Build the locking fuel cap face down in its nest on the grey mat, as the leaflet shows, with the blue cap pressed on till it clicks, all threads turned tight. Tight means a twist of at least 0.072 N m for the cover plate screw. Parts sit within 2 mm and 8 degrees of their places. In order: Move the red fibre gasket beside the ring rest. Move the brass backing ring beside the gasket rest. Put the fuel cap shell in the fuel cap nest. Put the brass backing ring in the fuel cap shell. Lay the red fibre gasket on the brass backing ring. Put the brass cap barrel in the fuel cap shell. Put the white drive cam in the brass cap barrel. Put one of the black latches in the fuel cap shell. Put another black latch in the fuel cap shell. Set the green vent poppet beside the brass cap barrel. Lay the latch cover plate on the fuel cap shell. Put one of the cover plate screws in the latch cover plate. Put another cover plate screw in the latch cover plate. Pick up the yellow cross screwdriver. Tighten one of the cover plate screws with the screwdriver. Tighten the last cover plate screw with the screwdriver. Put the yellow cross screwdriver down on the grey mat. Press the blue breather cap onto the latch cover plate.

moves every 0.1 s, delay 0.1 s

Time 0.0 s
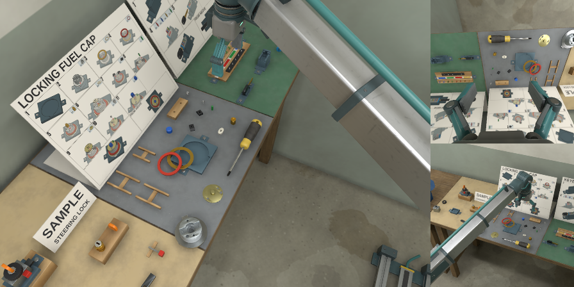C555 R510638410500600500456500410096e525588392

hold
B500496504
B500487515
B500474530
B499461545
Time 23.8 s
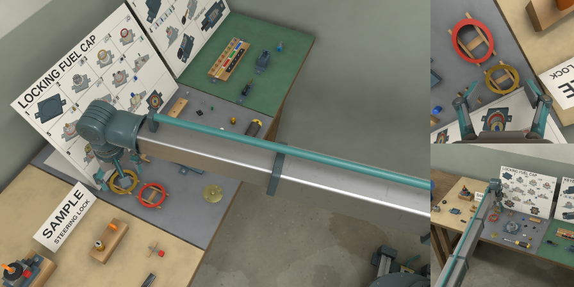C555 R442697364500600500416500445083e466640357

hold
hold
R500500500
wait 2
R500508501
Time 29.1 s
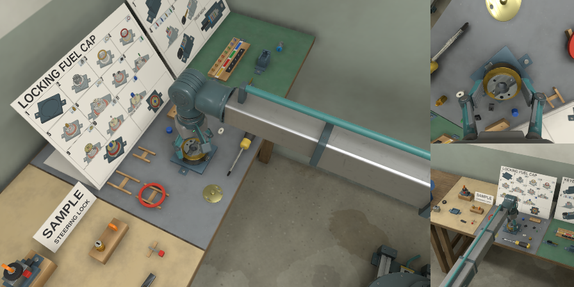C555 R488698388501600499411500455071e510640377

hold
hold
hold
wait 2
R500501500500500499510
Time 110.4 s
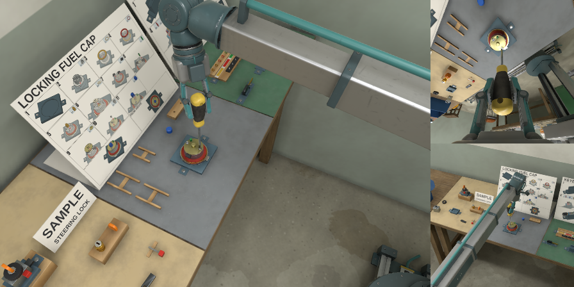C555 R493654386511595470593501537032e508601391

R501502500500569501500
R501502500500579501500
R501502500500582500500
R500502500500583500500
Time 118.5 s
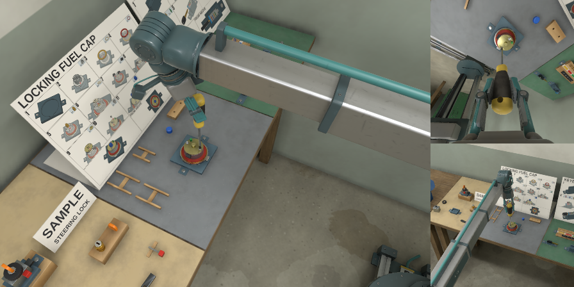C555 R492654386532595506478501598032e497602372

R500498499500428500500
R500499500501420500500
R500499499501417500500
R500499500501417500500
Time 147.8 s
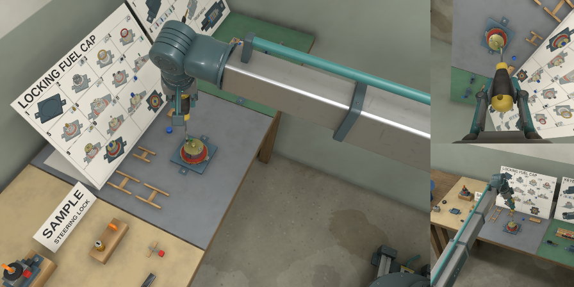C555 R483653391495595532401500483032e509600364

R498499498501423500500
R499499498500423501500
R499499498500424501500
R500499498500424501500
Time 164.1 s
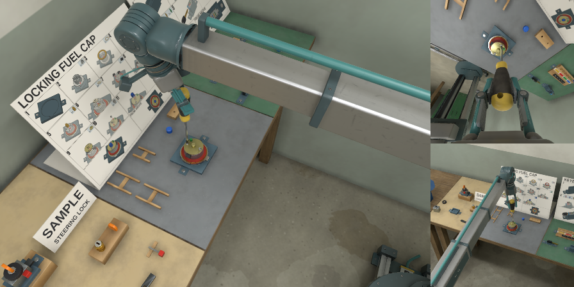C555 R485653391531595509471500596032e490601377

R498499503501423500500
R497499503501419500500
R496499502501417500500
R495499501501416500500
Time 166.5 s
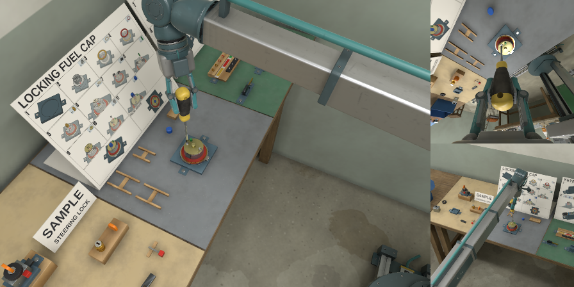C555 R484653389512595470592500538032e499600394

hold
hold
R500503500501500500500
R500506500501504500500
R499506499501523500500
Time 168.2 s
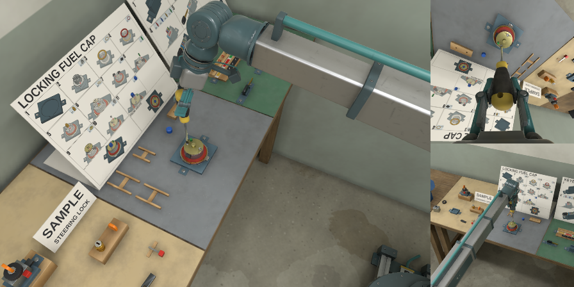C555 R482654390468595500500500400032e522602378

R502502504500577500500
R503502504500577500500
R504502503501577500500
R504502502501577500500
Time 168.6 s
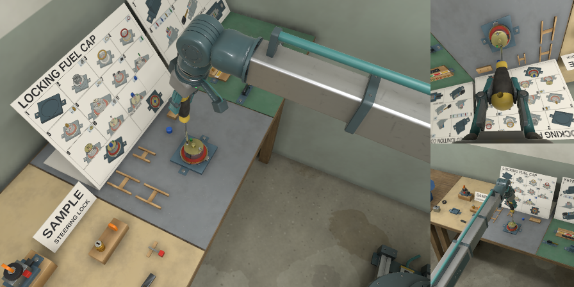C555 R483654391478595523427500432032e517602368

R504502501501575500500
R504502501501563500500
R503502501500550500500
R502502501500539500500
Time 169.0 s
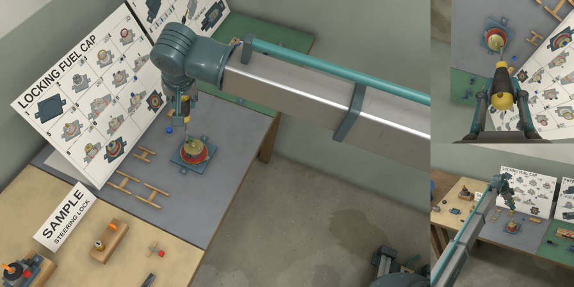C555 R484654392501595532400500503032e506602364

R502502500500532500500
R501502500501523500500
hold
hold
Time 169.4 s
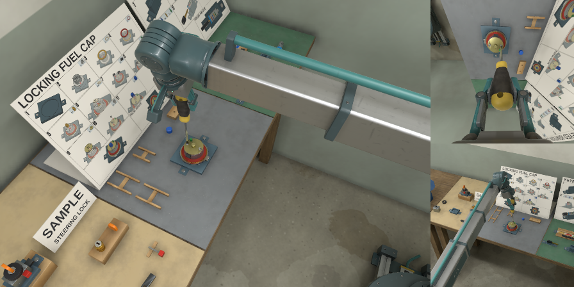C555 R484654392512595529408500538032e501602366

hold
hold
hold
R500502501500496500500
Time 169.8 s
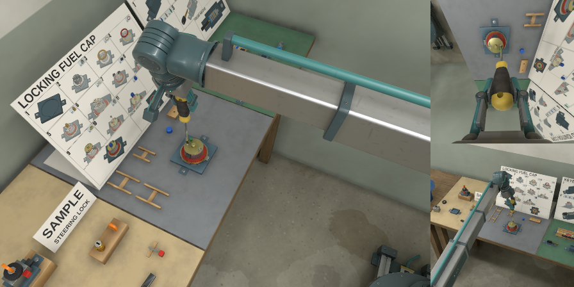C555 R484654392513595529409500542032e500602366

R500502501500491500500
R500502501500490500500
hold
hold
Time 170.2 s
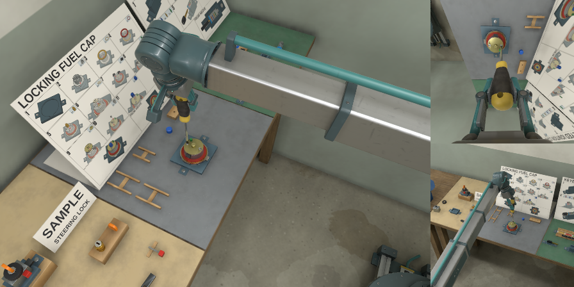C555 R484654392511595530407499536032e501602366

hold
hold
R501492499
R506485498499501500500
R525484493494506502500
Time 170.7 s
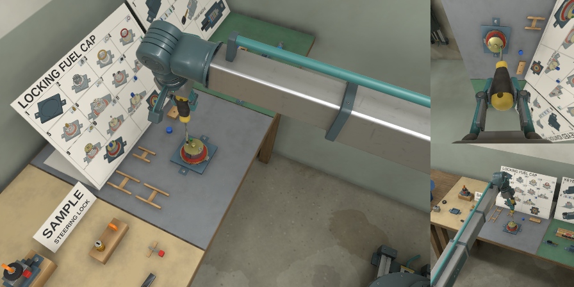C555 R484654392510595530406499534032e502601365

R547492492485511506500
R564508505470511513500
R572521524456508520500
R573538537445504526500
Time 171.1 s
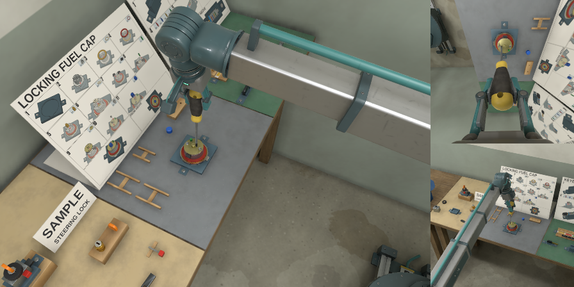C555 R495651390507598517409500542032e513597370

R570553542438502531500
R563566536437501533500
R553574526440501533500
R545578516444501530500
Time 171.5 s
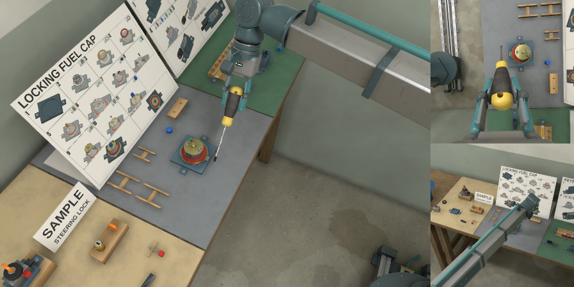C555 R517666401480588457411502545032e547615409

R532577509457501524500
R521572504471501516500
R511558501
R505542499
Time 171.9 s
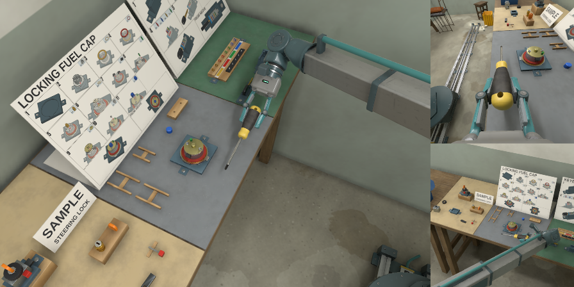C555 R528690405460547422411500545032e566657431

R502525500498500501500
hold
hold
hold
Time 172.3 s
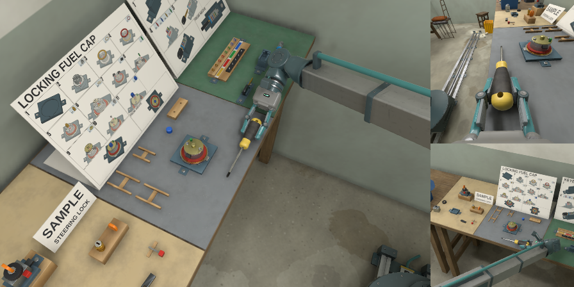C555 R530701405459542419411500546032e568669433

hold
R500500500500500500510
hold
hold
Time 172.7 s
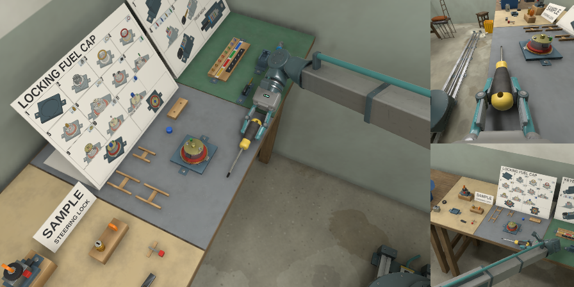C555 R530701405459542419411500546033e568669433

hold
hold
hold
hold
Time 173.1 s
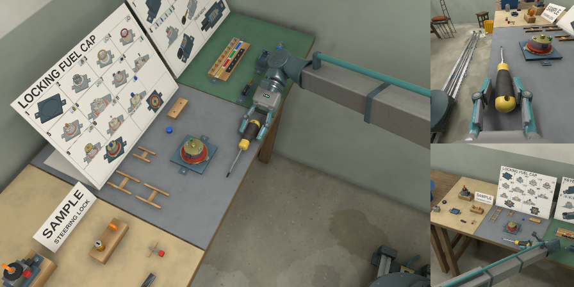C555 R530701405459542419411500546042e568669433

R500498500
R500488500
R499475500501499500500
R492459500507497497500
R482451500514494493500
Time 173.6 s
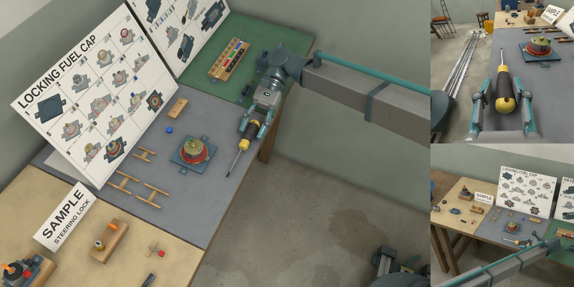C555 R530698405459542419411500545042e568667433

R461461501522491490500
R440477502528489488485
R425492504532488487500
R418499504534487487500
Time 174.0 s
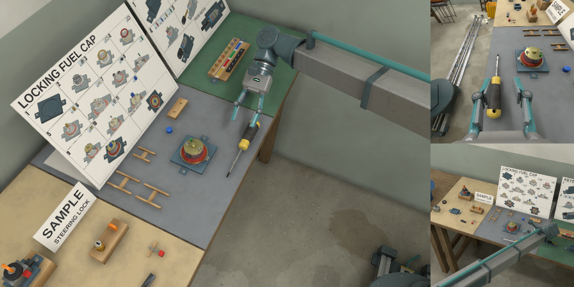C555 R520686406469560426408500538042e554647429

R417500504535487489500
R416501504536487490500
R416502505537487492500
R418504505537487493500
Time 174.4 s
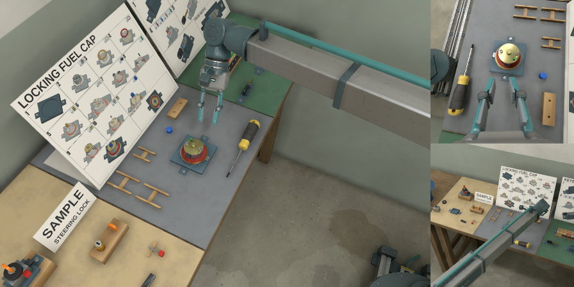C555 R495686407488586450403501525027e521634419

R432513504535487495500
R450522504532488496500
R471524503524491498500
R486521502516494499500
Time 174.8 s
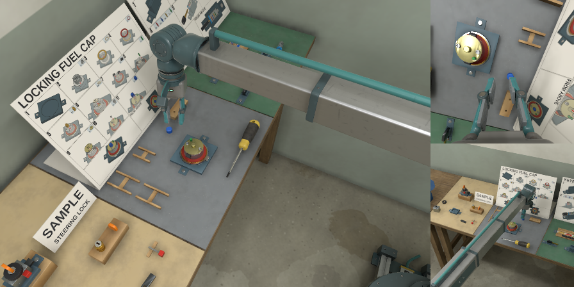C555 R472689408499599485401500511027e494631404

R495514501509497500500
R499509500505498500500
hold
hold
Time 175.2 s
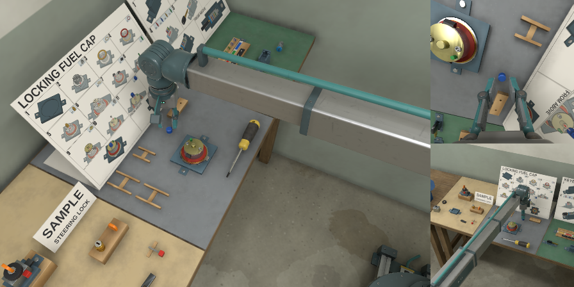C555 R469695409500600499400500506027e490635397

hold
hold
hold
R500510500501501500500
R501519500
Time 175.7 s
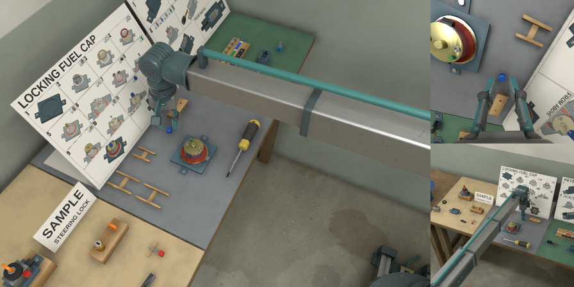C555 R469695409500600500400500505027e490635397

R501519500
hold
R500505500500500501500
hold
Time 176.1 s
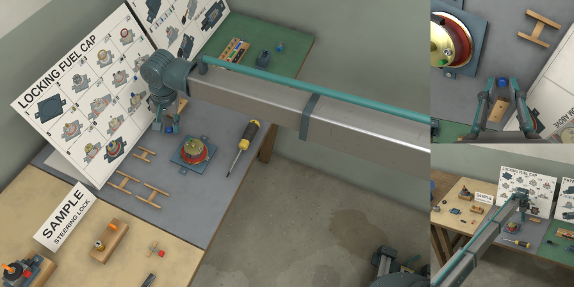C555 R469700409500600501400500506027e491640396

hold
R500501500500500500482
hold
hold
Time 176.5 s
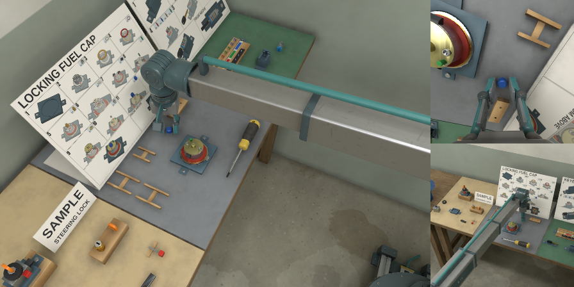C555 R469700409499600501400499506027e491640396

hold
hold
hold
hold
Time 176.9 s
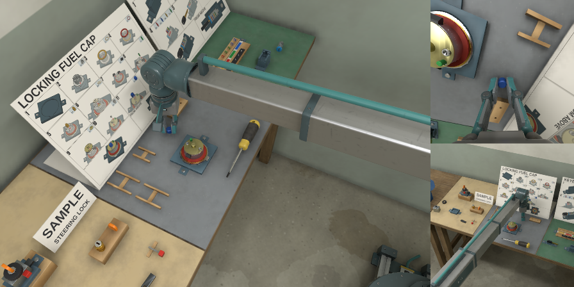C555 R469700409500600501400499506017e491640396

hold
R500488500
R502476498
R510461490
R520455479
R532463465
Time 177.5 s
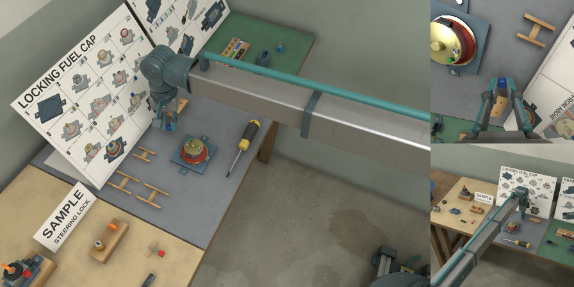C555 R470695408500600501400500506017e492635396

R541477455
R541490455
R536497461
R526500472
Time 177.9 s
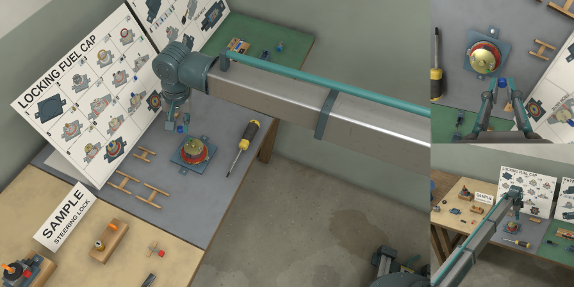C555 R481685396499600501400499506017e503627384

R517501482
R510500490
R505500494
R503500497
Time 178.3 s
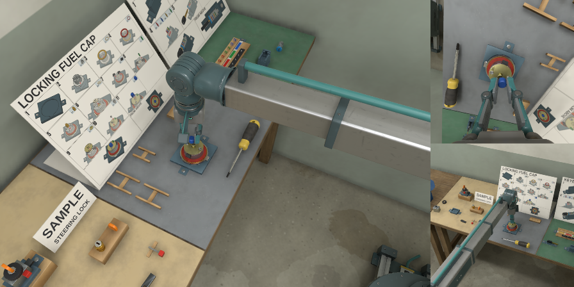C555 R488685389499600501400499506017e510627377

hold
hold
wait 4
R500505500
R500511500
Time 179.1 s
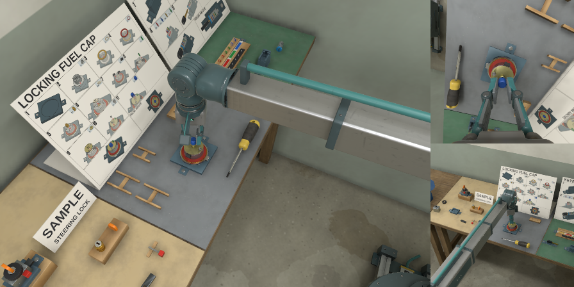C555 R488685388500600501400499506017e511627377

R500514500
R500513500
R500509500
hold
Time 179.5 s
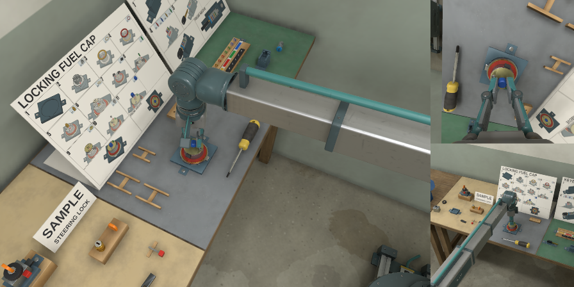C555 R488689388500600501400500506017e511630377

hold
R500501500
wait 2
R500503500
R500505500
R500507500
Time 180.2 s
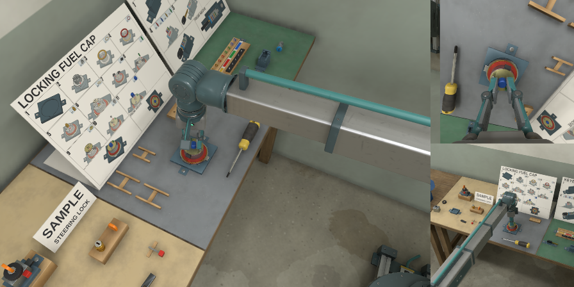C555 R488690388499600501400499506017e511631377

R500509500
hold
hold
R500506500
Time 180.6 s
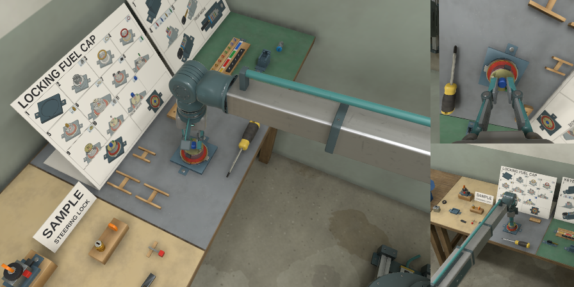C555 R488690388499600501400499506017e511631377

R500503500
R500500500
R500498500
R500497500
hold
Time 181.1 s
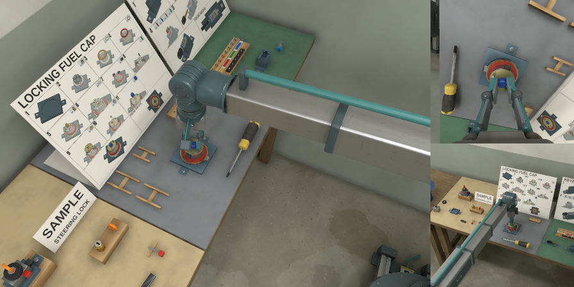C555 R488690388499600501400499506017e511631377

hold
hold
hold
hold
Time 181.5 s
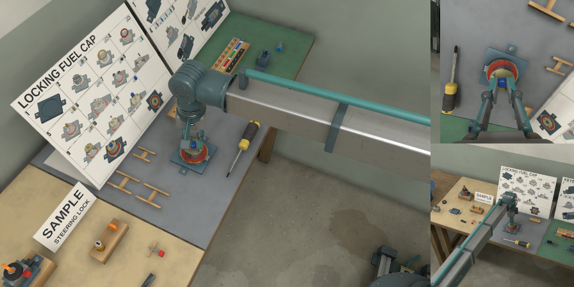C555 R488690388500600501400500506017e511631377

R500500500
R500501500
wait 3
R500500500500500500510
R500500500500500500506
hold
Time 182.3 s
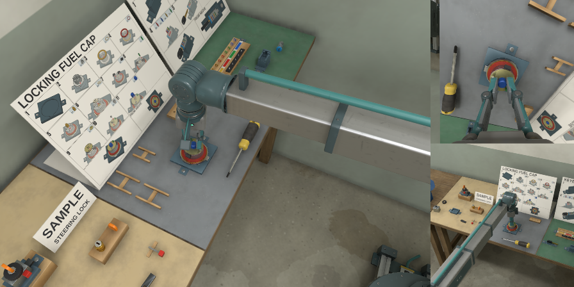C555 R488690388500600501400500506017e511631377

hold
hold
hold
hold
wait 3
